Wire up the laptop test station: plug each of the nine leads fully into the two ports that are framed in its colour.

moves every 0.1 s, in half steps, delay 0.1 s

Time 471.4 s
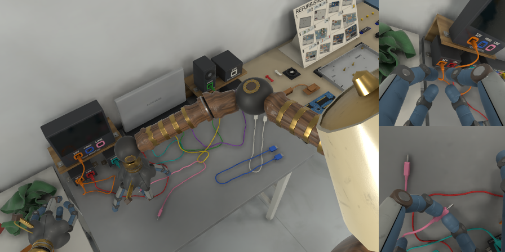C553 R441778390500600500440500580005t500489663i620500676m500513663r384500677e539675410 L374759367488544589514412545025t500523679i522500679m500478679r478500679e409678215

R529460518481526489500i499500500r501500500
R531468525475534487500t500512491i497500501
R531474523471538487500
R533480524468538488500
R533482524467538492500
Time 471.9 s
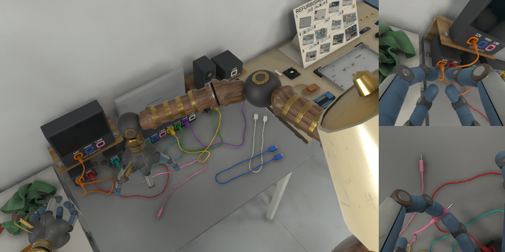C553 R449768396507597478467523591004t500489663i617500676m500513663r384500677e548676416 L374759367488544589514412545025t500523679i522500679m500478679r478500679e409678216

R535484525467540496500
R537486525467540496500 L506496501
R539486526466538498500 L522496510502500496500
R540488527466538502500 L540496518503500493500
R542490528466538507500 L560498527509500484500
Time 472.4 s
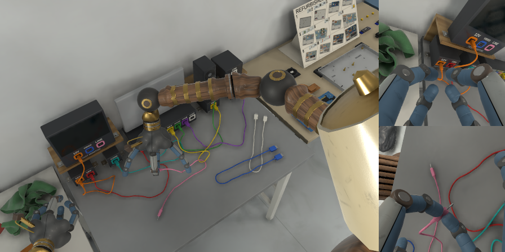C553 R457764401498586450499550586004t500489663i617500676m500513663r384500677e561683423 L376758368489543589513411544025t500523679i522500679m500478679r478500679e409679216

R544490529466538507500 L577498534512500477500
R545492527467538509500 L588496539513500471500
R543494526468538512500 L597496543514500469500
R543494526469538515500 L602498546513502471500
R544494524470538517500 L606498548513502471500
